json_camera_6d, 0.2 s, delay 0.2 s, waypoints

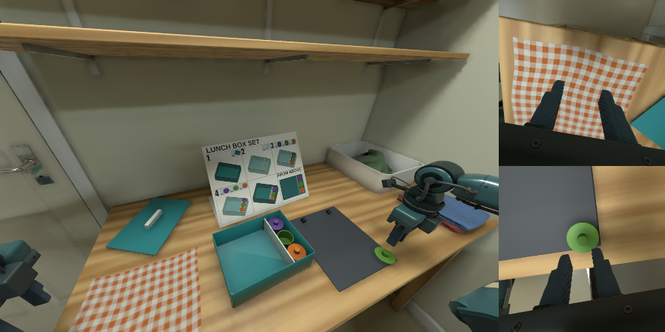R 412 204 466, -1 87 50, 91 -20 37, 25. L -366 249 274, 0 86 50, -31 -48 82, 42. Base. Camera 500, 0 -87 -49
{"right": {"position": [0.412, 0.204, 0.466], "rotation": [-0.418, -0.453, 0.788, 0.909, -0.202, 0.366], "gripper": 0.025}, "left": {"position": [-0.366, 0.249, 0.274], "rotation": [-0.951, 0.155, -0.268, -0.310, -0.479, 0.822], "gripper": 0.042}, "base": [0.000, 0.000, 0.000]}

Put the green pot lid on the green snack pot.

{"right": {"position": [0.413, 0.211, 0.472], "rotation": [-0.411, -0.455, 0.790, 0.911, -0.200, 0.360], "gripper": 0.025}, "left": {"position": [-0.366, 0.249, 0.274], "rotation": [-0.954, 0.147, -0.262, -0.300, -0.478, 0.825], "gripper": 0.042}, "base": [0.000, 0.000, 0.000]}
